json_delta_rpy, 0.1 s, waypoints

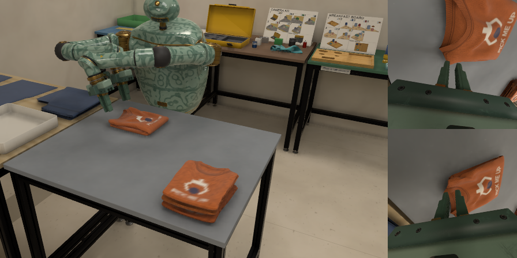R 410 -49 79, 14 35 -92, 1 93 36, 14. L 550 -44 78, 0 35 -94, 9 93 35, 14. Base. Camera 1638 845 686, -81 -36 -45, -42 91 3

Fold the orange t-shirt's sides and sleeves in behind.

{"right": {"position": {"x": 0.3, "y": -12.3, "z": 10.6}, "rotation": {"roll": -6.4, "pitch": -0.1, "yaw": 0.0}, "grip": 0.12}, "left": {"position": {"x": -0.2, "y": -12.1, "z": 11.4}, "rotation": {"roll": -5.9, "pitch": 0.2, "yaw": -0.1}}, "base": {"forward": 0.0, "left": 0.7, "turn_left": 0.0}}
